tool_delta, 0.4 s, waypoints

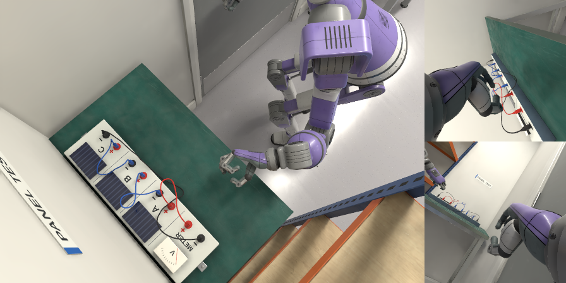R 42 1071 830, -56 57 -60, -39 -82 -42, 11, tips 18 29 106, 18 66 108, 6 44 74, -10 40 66. L 32 1009 191, -67 36 -66, 69 -3 -72, 11, tips 18 -29 106, 18 -65 108, 6 -44 74, -10 -40 66. Base. Camera 1123, -1 96 29, 100 1 0

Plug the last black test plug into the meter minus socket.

R500500500500500500501t501500501i500500500m500500500r500500500 L506487482501500500499t500500500i500500500m500500500r500500499 B500500500
